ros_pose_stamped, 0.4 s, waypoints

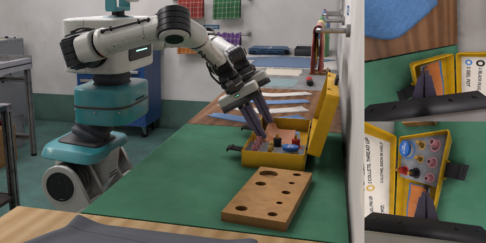R 545 -1 850, 50 7 -87, -87 -1 -50, 2. L 543 216 850, 49 -7 -87, 87 1 50, 2. Base. Camera 744 -1543 1265, -28 93 -23, 96 28 -1
right_pose: {position: {x: 0.5453, y: -0.0012, z: 0.8499}, orientation: {x: -0.693, y: 0.673, z: -0.157, w: 0.206}}
right_gripper: {position: 0.0022}
left_pose: {position: {x: 0.5426, y: 0.2159, z: 0.8498}, orientation: {x: 0.688, y: 0.679, z: 0.156, w: 0.206}}
left_gripper: {position: 0.0022}
base: {forward: 0.0000, left: 0.0000, turn_left: 0.000}

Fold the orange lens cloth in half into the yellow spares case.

right_pose: {position: {x: 0.5452, y: -0.0012, z: 0.8499}, orientation: {x: -0.693, y: 0.673, z: -0.157, w: 0.206}}
right_gripper: {position: 0.0132}
left_pose: {position: {x: 0.5426, y: 0.2160, z: 0.8500}, orientation: {x: 0.688, y: 0.679, z: 0.157, w: 0.205}}
left_gripper: {position: 0.0132}
base: {forward: 0.0000, left: -0.0001, turn_left: 0.000}
